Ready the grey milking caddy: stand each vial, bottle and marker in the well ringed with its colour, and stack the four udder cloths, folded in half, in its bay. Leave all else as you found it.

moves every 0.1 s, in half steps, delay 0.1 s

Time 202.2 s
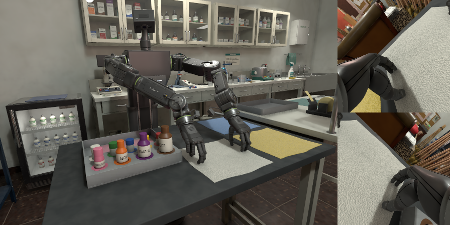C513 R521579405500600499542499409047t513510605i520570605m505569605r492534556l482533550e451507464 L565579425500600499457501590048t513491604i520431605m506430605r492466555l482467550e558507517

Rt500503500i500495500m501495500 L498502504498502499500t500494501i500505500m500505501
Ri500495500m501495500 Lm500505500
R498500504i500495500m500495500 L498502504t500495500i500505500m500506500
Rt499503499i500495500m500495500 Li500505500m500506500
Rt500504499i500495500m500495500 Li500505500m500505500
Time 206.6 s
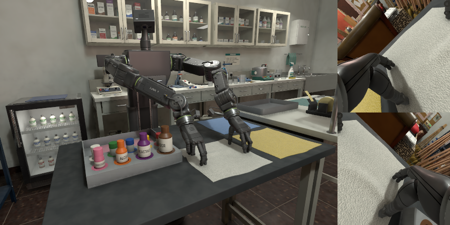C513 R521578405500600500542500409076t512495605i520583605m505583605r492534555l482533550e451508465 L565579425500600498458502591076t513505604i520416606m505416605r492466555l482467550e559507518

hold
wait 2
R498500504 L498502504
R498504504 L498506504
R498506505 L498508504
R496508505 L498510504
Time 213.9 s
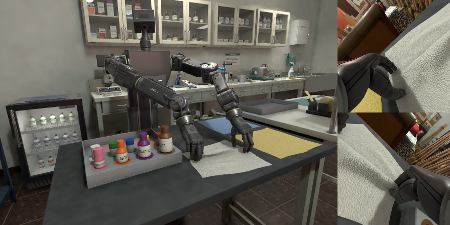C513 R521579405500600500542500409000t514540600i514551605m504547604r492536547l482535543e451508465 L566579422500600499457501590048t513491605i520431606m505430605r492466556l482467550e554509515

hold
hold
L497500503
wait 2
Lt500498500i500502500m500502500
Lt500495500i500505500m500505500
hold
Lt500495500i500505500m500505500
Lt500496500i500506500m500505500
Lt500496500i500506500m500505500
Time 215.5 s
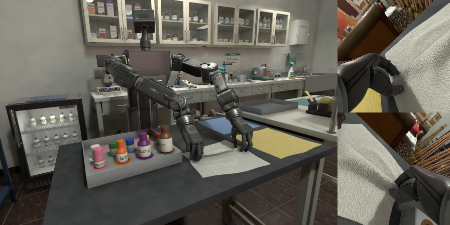C513 R521579405500600500542500409000t514540600i514551605m504547604r492536547l482535543e451508465 L566579422500600499457501590026t513481605i520446606m505439606r492466556l482467550e554509515

L498500505t500495500i500506500m500507499
Lt500495500i500506500m500505499
Lt500495500i500507500m500501499
Lt500494499i500507499
Lt500494500i500508498
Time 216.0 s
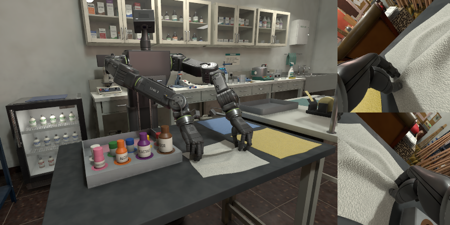C513 R521579405500600500542500409000t514540600i514551605m504547604r492536547l482535543e451508465 L566579422500600499457501590013t513475605i521454607m506443605r492466556l482467550e555509515

Lt500494500i499507498
Lt500494500
Lt500492499
L499500502t500493498i499503499m500502500
Lt502478492i496510496m499509497r500500498l500500498
Lt504466483i493516492m499516494
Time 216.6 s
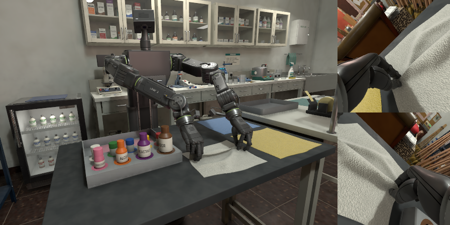C513 R521579405500600500542500409000t514540600i514552605m504547604r492536547l482535543e451508465 L566579422500600500457500590007t513471606i521459605m506443605r492466556l482467550e555509515

Lt505462477i492519489m499516492r500500497l501500498
Lt506463477l501500498
Lr500500498
Lm500510495r500500498l500500498
Li491520489r500500498l500500498
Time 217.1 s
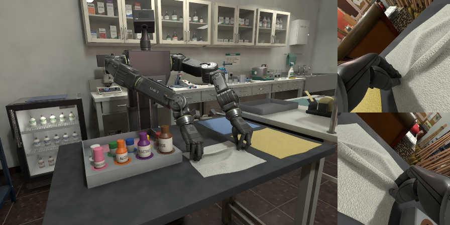C513 R521579405500600500542500409000t514540600i514551605m504547604r492536547l482535543e451508465 L566579422500600500457501590000t513467604i521459605m505452602r492466552l483467547e554509515

Lr499500498
Lr499500498l500500498
Lt505463478m498511495r500500498
Lr500499498l500499498
hold
Lt505463477
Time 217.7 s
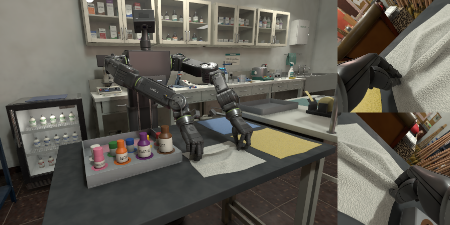C513 R521579405500600500542500409000t514540600i514551605m504547604r492536547l482535543e451508465 L566579422500600500457501590000t513467605i522459605m505452603r492466549l482467544e555509515

R497500503 L497498503m500511494r500499499l500499499
R497494503 L497492503
R497484503 L497482503r500499499
R497474503 L498472504r500499499
R497460503i503480491 L498460504
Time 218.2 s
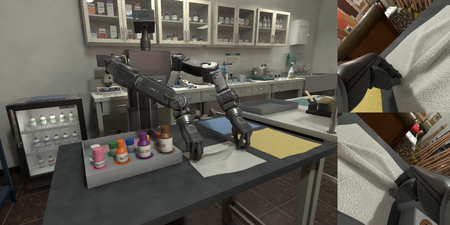C513 R521578405500600500542500409000t514540600i514552605m504547604r492536547l482535543e451507464 L566577422500600500457500591000t513467605i522458605m506452603r492465547l482465543e555509515

R498450504 L498450505
R497442501 L498442505
R498434499 L498432505
R499428502 L498426505
R499422502 L498420505
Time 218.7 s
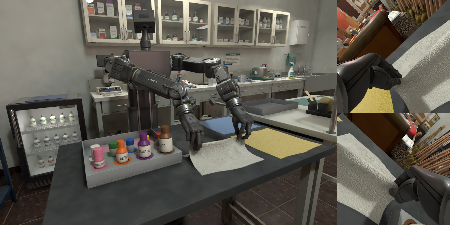C513 R521567404500600500542500409000t514540600i514552605m504547604r492536547l482535543e448501462 L566566422501600499457501590000t513467605i522458605m506452603r492464547l482465543e559503517

R499422502e493456495 L497420507e511456505
R499422502 L495420507e509454504
R500422500500498500500 L498420505
R499422502 L498420505
R495422507 L494420508
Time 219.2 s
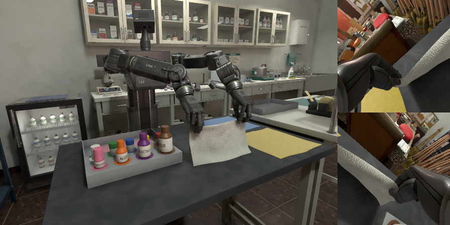C513 R522551404500600500543500410000t514540600i514552605m504547604r492536547l482535543e445492461 L566550423501600499457501590000t513467605i522458605m506452603r492464547l482465543e563493519

R491426516 L491422516
R485432528 L486430527
R478446545 L480440541
R470462557e453458492 L474454554e531464540
R466478566e450464493 L470472563500498500500e533470543
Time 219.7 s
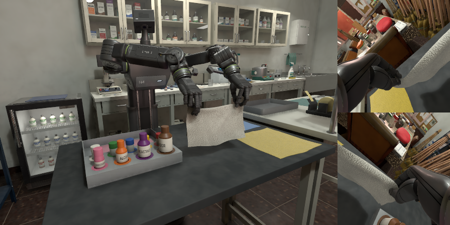C513 R519537409500600499543499410000t514540600i514552605m504547604r492536547l482535543e440483460 L563536428501600499457501590000t513467605i522458605m506452603r492464547l482465543e566485523

R465490570e452470494 L467486569e533478545
R464496572e454478495 L464494572e530484542
R465500570e456480496 L464498572e527488543
R464500572e460484497 L463500573e527490543
R464500572e461484498 L463502573e523492541
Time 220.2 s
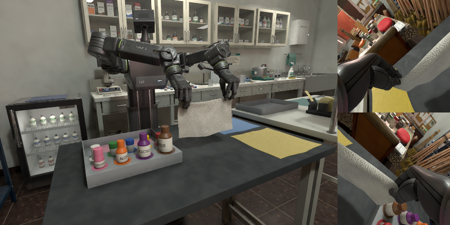C513 R512535423500600499543499410000t514540600i514552605m504547604r492536547l482535543e429476458 L557533442501600498456502590000t513467605i522458605m506452603r492464547l482465543e574480533

R464500572502498501500e465486500 L463500573e522492538
R464500572e467488501 L464500572e520494535
R462502571e469488501 L464500572e518496534
R459502567 L460500570e514496528
R455500563 L455500568e513496525
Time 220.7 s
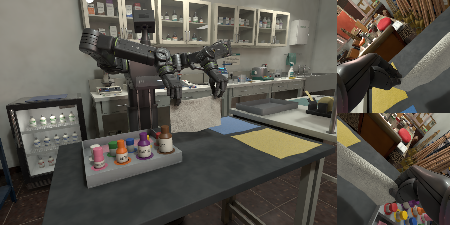C513 R505535437500600499544499410000t514540600i514552605m504547604r492536547l482535543e421473459 L550533456501600498456502590000t513467605i522458605m506452603r492464547l482465543e579478542

R448500558 L449500561e505494513
R439500549 L441500550e496480500
R433502538 L434502541e482464486
R426502524 L427502527e469450471
R423502510 L424500514e463456460
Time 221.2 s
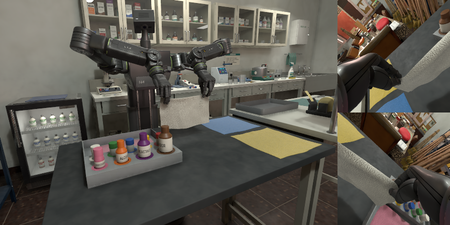C513 R493535448500600499544499410000t514540600i514552605m504547604r492536547l482535543e411471459 L538533467501600499456502590000t513467605i522458605m506452603r492464547l482465543e579475544

R424500499500500500500 L420500502e453458449
R424500493 L422500494500500500500e444460443
R425500487 L423500486e441466441
R425500482 L425500482e437460446
R426500480 L425500482e432466446
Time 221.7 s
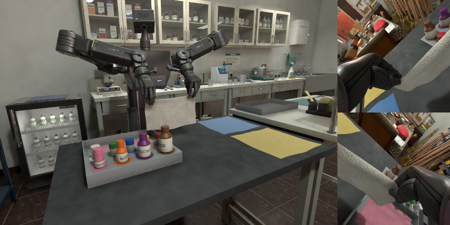C513 R478535447501600499544499410000t514540600i514552605m504547604r492536547l482535543e395472462 L522533466501600499456501590000t513467605i522458605m506452603r492464547l482465543e570465534

R426502480 L425500482e436480448
R426500480500498500500 L425498482e437488450
R429500482 L427498481499498502500e434482456
R437500485 L436498482e433478464
R447500487 L445500487e443484470
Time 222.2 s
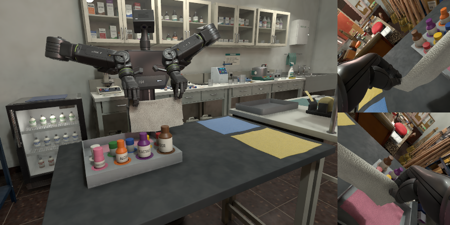C513 R462536442501600499545499411000t514540600i514552605m504547604r492536547l482535543e378476469 L506533462501600499456501590000t513467605i522458605m506452603r492464547l482465543e556460523

R458498490 L457500490
R468498493 L468498493
R478498495 L477498497
R486500498 L486500498
L491500500
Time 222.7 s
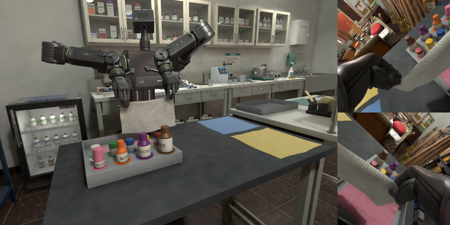C513 R454536440501600499545499411000t514540600i514552605m504547604r492536547l482535543e369480474 L498533460500600499455501590000t513467605i522458605m506452603r492464547l482465543e547458519

R497498503
hold
hold
R501498503
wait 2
L503498503
R504498502
hold
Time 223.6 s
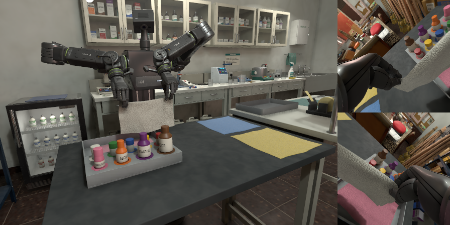C513 R453536439501600499545499411000t514540600i514552605m504547604r492536547l482535543e368481475 L497534459500600499455501590000t513467605i522458605m506452603r492464547l482465543e546458518

L503498503
hold
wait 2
B499498500
B495489500
B489475501
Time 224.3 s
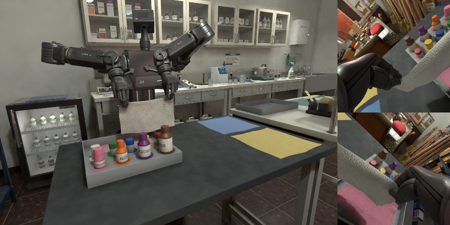C513 R454536439501600499545499411000t514540600i514552605m504547604r492536547l482535543e368481475 L498534459500600499455501590000t513467605i522458605m506452603r492464547l482465543e546458518

B484462501
R487500501 B480454500
B479451500
L500500500 B481454501
L508502501500500500500 B484463501
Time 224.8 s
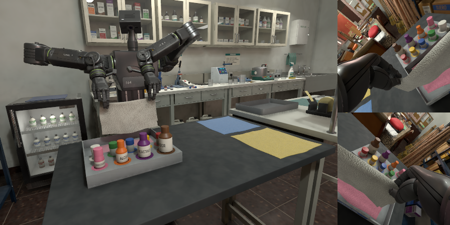C513 R431536439501600499545499411000t514540600i514552605m504547604r492536547l482535543e347481474 L475533459500600499455501589000t513467605i522458605m506452603r492464547l482465543e524458518

B489475500
L511500505
hold
hold
hold
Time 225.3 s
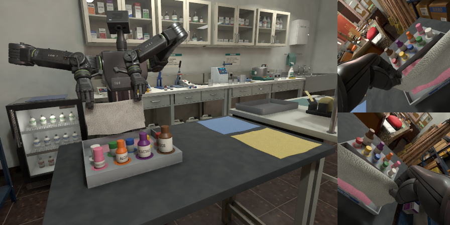C513 R420536438501600499545499411000t514540600i514552605m504547604r492536547l482535543e336480473 L464534458500600499455501589000t513467605i522458605m506452603r492464547l482465543e513458517

hold
hold
hold
hold
hold
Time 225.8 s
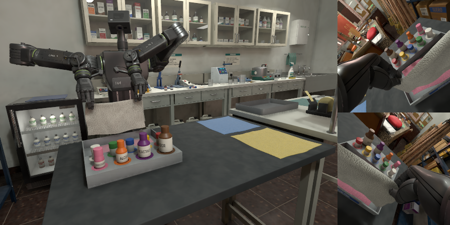C513 R420536438501600499545499411000t514540600i514552605m504547604r492536547l482535543e335481473 L463533458501600499455501589000t513467605i522458605m506452603r492464547l482465543e512458517

hold
hold
hold
hold
hold
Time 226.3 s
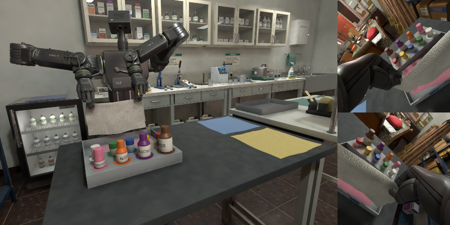C513 R420536438501600499545499411000t514540600i514552605m504547604r492536547l482535543e335481473 L464534458500600499455501589000t513467605i522458605m506452603r492464547l482465543e512458517

hold
hold
hold
hold
hold
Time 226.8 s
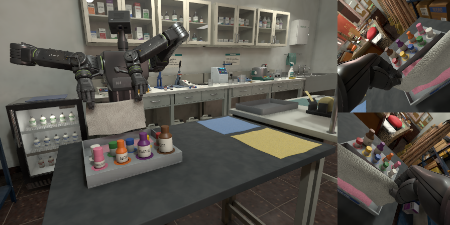C513 R420536438501600499545499411000t514540600i514552605m504547604r492536547l482535543e335480473 L464534458500600499455501589000t513467605i522458605m506452603r492464547l482465543e512458517

hold
hold
hold
hold
hold
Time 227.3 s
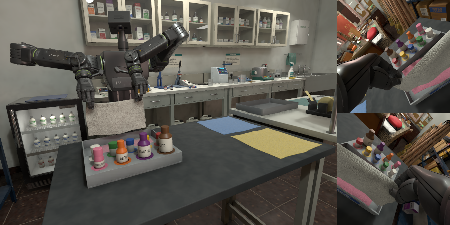C513 R420536438501600499545499411000t514540600i514552605m504547604r492536547l482535543e335480473 L464534458500600499455501589000t513467605i522458605m506452603r492464547l482465543e512458517

R501502503 L501502503
R502504505 L502506505
R504508506 L504510506
R506512507 L505514509
R508518508 L505518509
R508522508 L505524509
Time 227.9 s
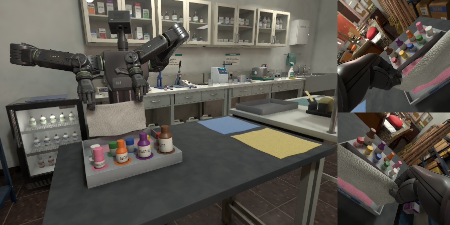C513 R421538438501600499545499411000t514540600i514552605m504547604r492536547l482535543e335481473 L464536459500600499455501589000t513467605i522458605m506452603r492464547l482465543e512459517

R508528508 L506528507
R506532507 L506534507
R505534504 L505536504
R504534500 L504536500
R504532495 L505534493
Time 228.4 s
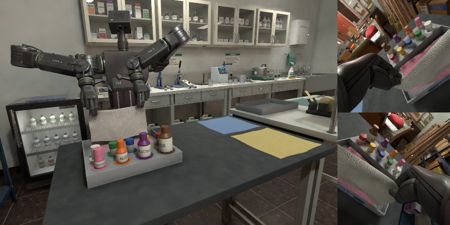C513 R422544439501600499545499411000t514540600i514552605m504547604r492536547l482535543e337483471 L465542459500600499455501589000t513467605i522458605m506452603r492464547l482465543e513463515

R507532490 L509532489e494520489
R509528484 L512530483
R513524481 L513526480
R512522477e525498483 L512524477e507534490
R514520478 L515522476e513544490
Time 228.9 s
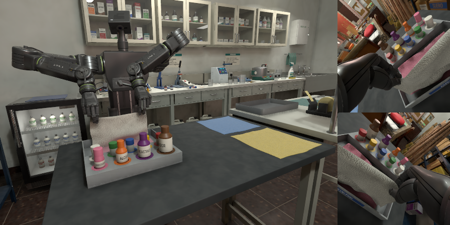C513 R423551436501600500545499411000t514540600i514552605m504547604r492536547l482535543e340485469 L467549456500600499455501589000t513467605i522458605m506452603r492464547l482465543e513467513

R513520475 L515522476e513546490
R514520478 L515522476e506536492
R512522477 L513522475e500526491
R512522477 L513524475e499522493
R512522477 L513524475e503534493
